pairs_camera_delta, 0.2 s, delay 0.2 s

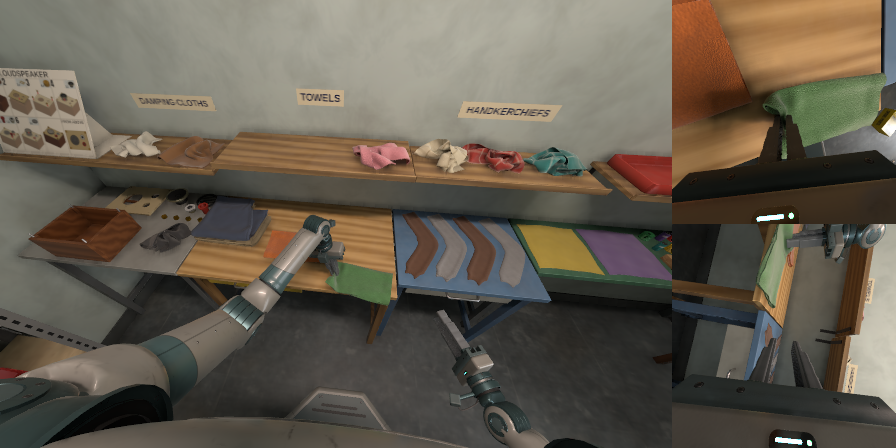R 331 298 710, -22 -59 78, -4 -79 -61, 29. L -5 191 901, 22 70 68, 95 2 -32, 8. Base. Camera 1607, 0 -67 -74

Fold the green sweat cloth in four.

R: position x=+0 y=+0 z=+0 | L: position x=+18 y=-16 z=-25 rotation rx=+0.9 ry=-1.7 rz=+2.3 grip=-2
